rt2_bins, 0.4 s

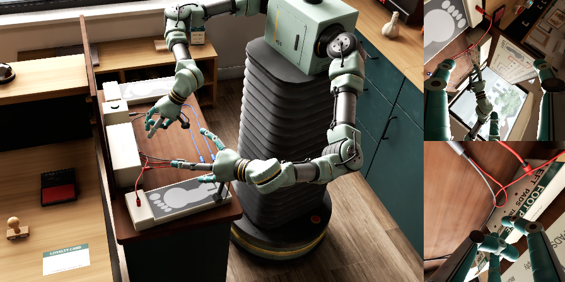R 630 -22 86, 56 -11 -82, 79 -22 57, 33, tips 0 28 103, 20 12 146, -20 11 147. L 630 285 230, 44 -85 -28, 86 30 42, 142, tips 0 82 147, 71 -41 147, -71 -41 147. Base. Camera 1048 1059 1122, -38 -62 -68, -87 50 3

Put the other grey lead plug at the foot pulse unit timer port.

0 131 143 111 125 129 128 196 128 128 128 128 128 128 128 128 128 128 128 128 128 128 128 0 128 128 128 128 128 128 128 128 128 128 128 128
